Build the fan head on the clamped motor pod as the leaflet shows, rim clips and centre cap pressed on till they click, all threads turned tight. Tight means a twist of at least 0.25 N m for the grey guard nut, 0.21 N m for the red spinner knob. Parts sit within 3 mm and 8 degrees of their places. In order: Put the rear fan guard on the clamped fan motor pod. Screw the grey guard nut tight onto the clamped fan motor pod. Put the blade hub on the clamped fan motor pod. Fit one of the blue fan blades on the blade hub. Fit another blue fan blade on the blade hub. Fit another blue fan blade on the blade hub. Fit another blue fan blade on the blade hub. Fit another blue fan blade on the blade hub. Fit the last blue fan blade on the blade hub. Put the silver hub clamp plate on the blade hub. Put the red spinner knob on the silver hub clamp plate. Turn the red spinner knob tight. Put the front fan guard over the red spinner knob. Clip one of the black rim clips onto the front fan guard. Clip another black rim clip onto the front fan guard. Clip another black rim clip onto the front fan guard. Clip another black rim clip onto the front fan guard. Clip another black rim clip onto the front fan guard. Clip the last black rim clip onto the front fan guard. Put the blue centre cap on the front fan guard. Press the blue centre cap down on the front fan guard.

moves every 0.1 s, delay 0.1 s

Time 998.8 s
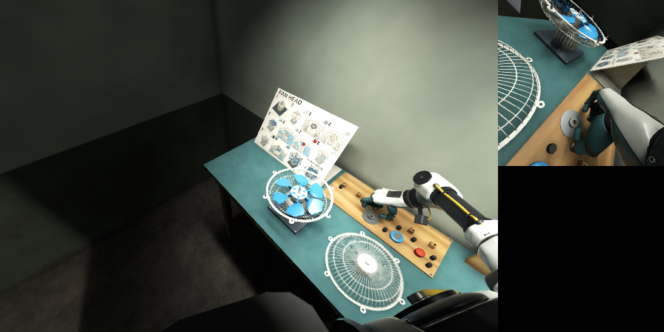C546 R613671352501600500425500566020t517523607i517571608m506543575r490540566l478539560e607590269 E485546

R498511499
R498510499
R499508499
R498506499
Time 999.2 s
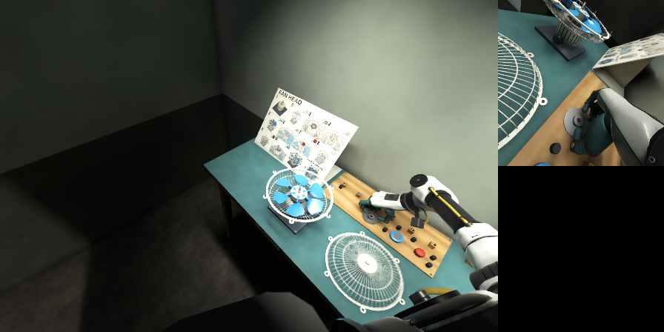C546 R612676352500600500425500566020t517523607i517571608m506543575r490540566l478539560e604595271 E485546

hold
hold
hold
Rt501505500i501495500
hold
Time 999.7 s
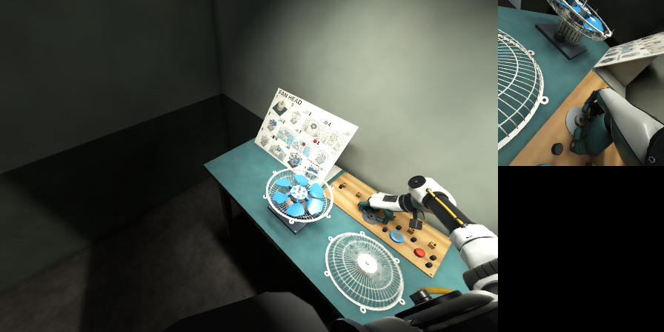C546 R612677352501600500425500566018t517523607i517570608m506543575r490540566l478539560e603596271 E485546

Ri500495500
Rt500502500i500495500
Ri500495500
Rt500502500i501495500
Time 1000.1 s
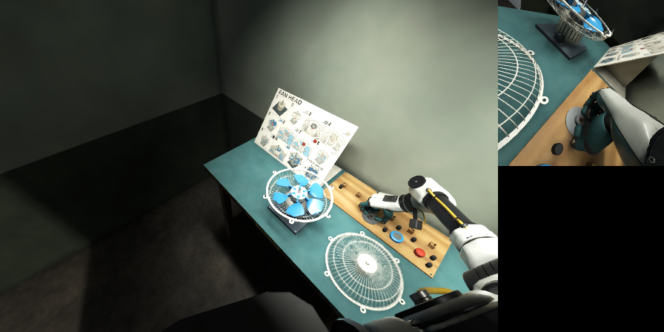C546 R612677352501600500425500566010t517528607i518564608m506543575r490540566l478539560e603596271 E485546

Rt500503500i500495500
Ri500499500
Rt500502498i500497498m500500499r500500499l501500499
Rt500504497i501495496m500500497r500500497l501500497
Rt501507497i502492496
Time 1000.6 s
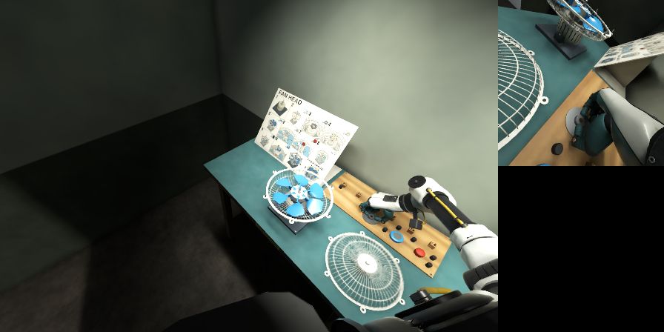C546 R613677352501600500425500566008t517529606i518562608m506543574r490540566l479539559e603596271 E485546

Rm500500497r500500497l501500497
Ri502491496m500500497r500500497l501500497
Rm500500497r500500497
Rm500500497r500500497l500500498
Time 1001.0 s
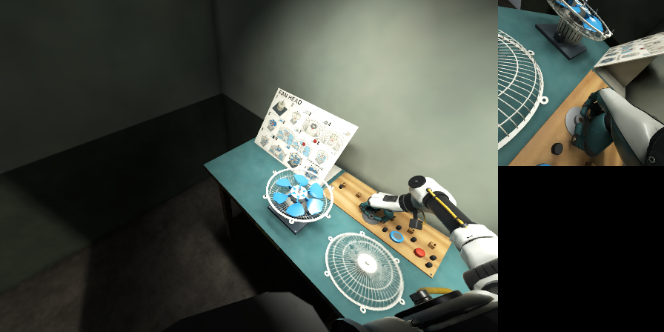C546 R613677352501600500425500566007t518530606i519562608m506543570r490540562l480539555e603596271 E485546

Rm500500497r500500497l500500498
hold
R498497499t500506497i501490495m500500497r500501497l500501498
R498487500
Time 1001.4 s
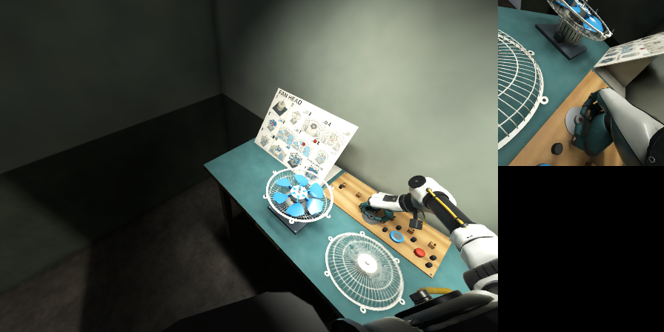C546 R612677352501600500425500566007t518531606i519562608m506543567r491540559l479539553e603596271 E485546

R497474501500499500500
R489461505500498500500m500501498r499501499l500501499
R478454508499497500500
R468451512498497499500
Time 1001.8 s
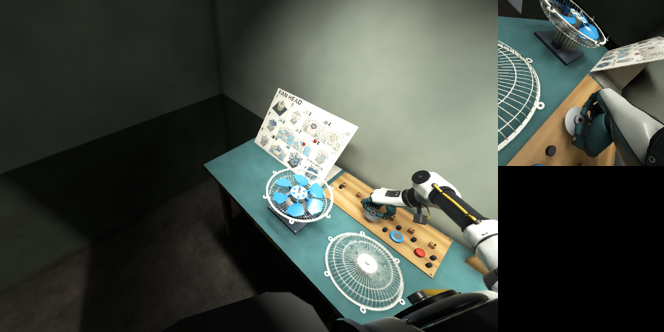C546 R609667353500600500424500564007t518530607i518562608m506544564r490541557l479540551e609585269 E485546

R462453514498497500500m500501499r500502499l500501500
R457456516499497500500
R454460515500497501500
R451464513500497501500
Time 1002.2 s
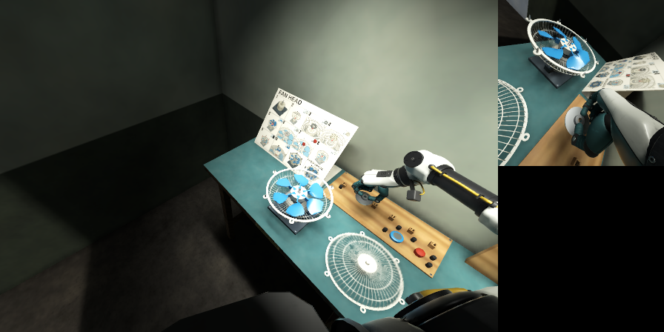C546 R594648359501600498421502561008t518530607i518562608m506545563r490543556l478542551e612577271 E485546

R448469510500497501500
R444476508
R441483505
R438491502
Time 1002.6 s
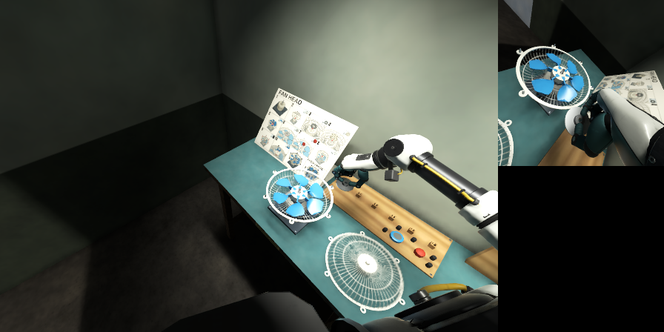C546 R573637363500600498419501558008t518530607i518562608m506545562r490543556l478542551e606588274 E485546

R439497498501502500500
R441503494501504501500
R447507492502505501500
R463509493502505500500
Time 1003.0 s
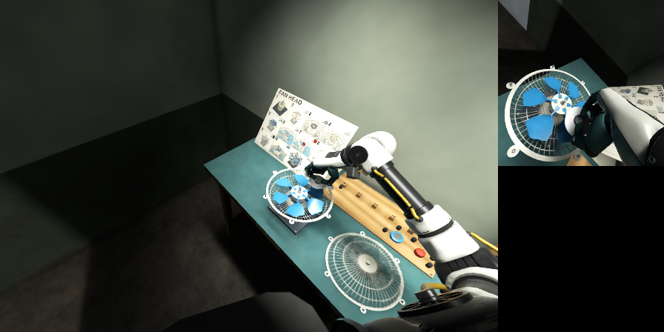C546 R549637362499600499421500561008t518530607i518562608m506545562r490543556l478542551e590609275 E485546

R478510495501504499500
R490507497500503499500
R495504499
hold
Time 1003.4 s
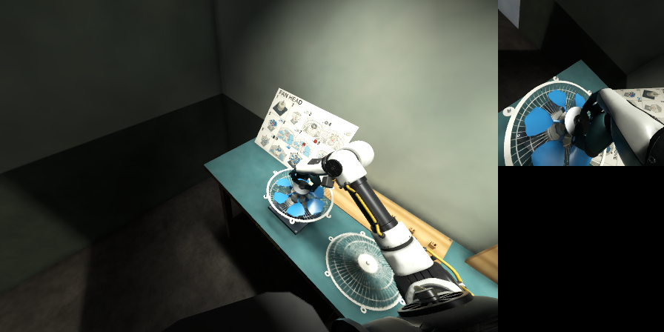C546 R541641361500600500424500566008t518530607i518562608m506545562r490543556l478542551e583617274 E485546

R499499499
hold
hold
hold
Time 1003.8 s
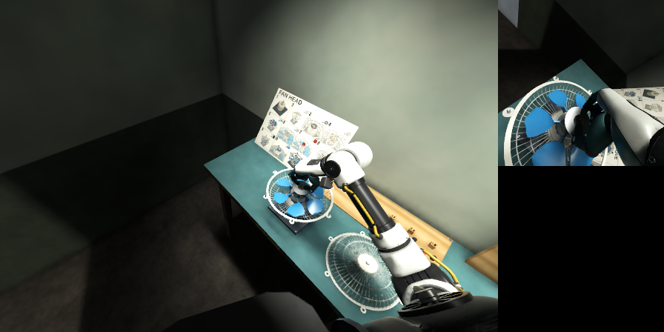C546 R541641361500600500424500565008t518530607i518562608m506545562r490543556l478542551e582617274 E485546

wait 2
R499500501498500499500
R498502502494500498500
R498503503493500498500
R497503502495500498500
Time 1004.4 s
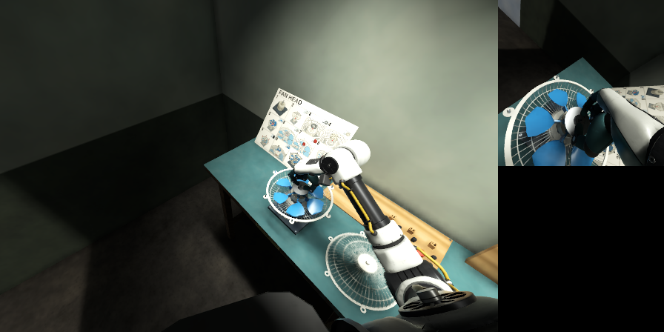C546 R541642361502600494424505565008t518530607i518562608m506545562r490543556l478542551e578618278 E485546

hold
R499500498
hold
R500499498
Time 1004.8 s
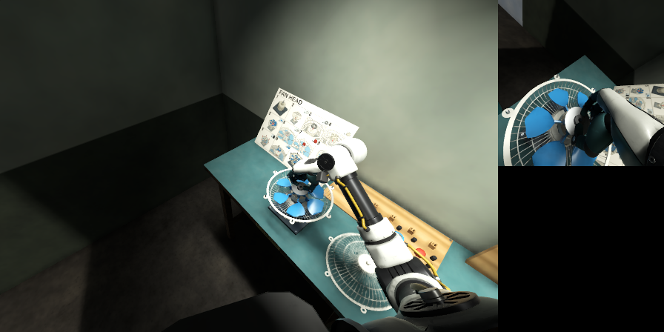C546 R541643361503600492425507565008t518530607i518562608m506545562r490543556l478542551e577619278 E485546

R500499499
R500499500
R499499501
R498499501
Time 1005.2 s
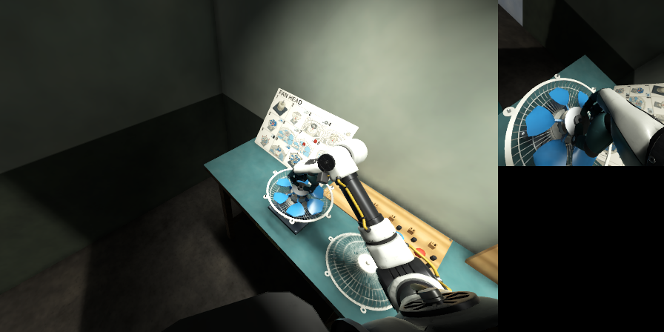C546 R541643362503600492425507565008t518530607i518562608m506545562r490543556l478542551e577619278 E485546

R498501500
R499502499
R499504499
R499505499
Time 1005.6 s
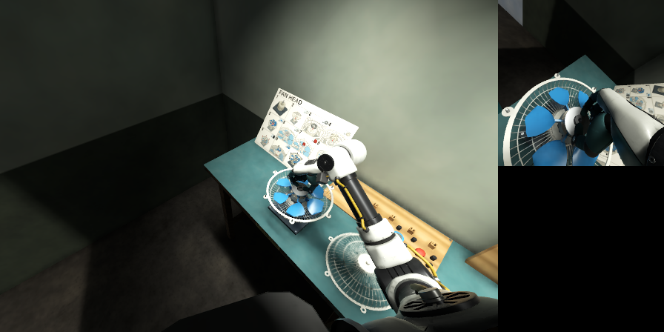C546 R541645362503600492424507565008t518530607i518562608m506545562r490543556l478542551e576620278 E485546

R499505499
R499504499
R499503499
R499503499
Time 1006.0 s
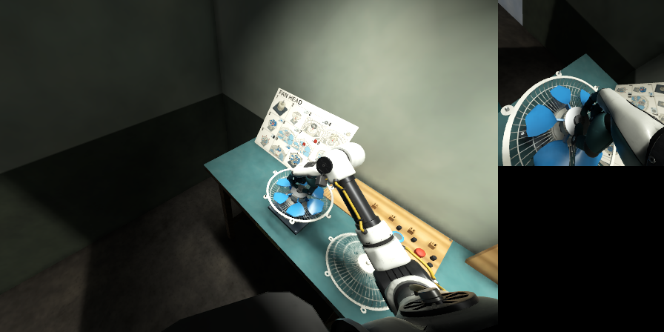C546 R541647361503600492425507565008t518530607i518562608m506545562r490543556l478542551e575620277 E485546

R499502499t499507496i502491496
hold
hold
hold
